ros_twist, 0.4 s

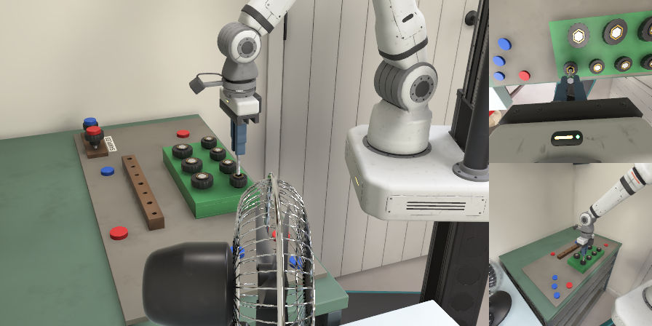R 446 185 145, 1 0 -100, 37 -93 0, 12. Camera 423 1285 658, 1 -89 -45, -100 -1 1

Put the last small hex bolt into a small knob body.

twist: {linear: {x: 0.001, y: 0.000, z: -0.036}, angular: {x: 0.00, y: 0.00, z: 0.00}}
gripper: {position: 0.000}
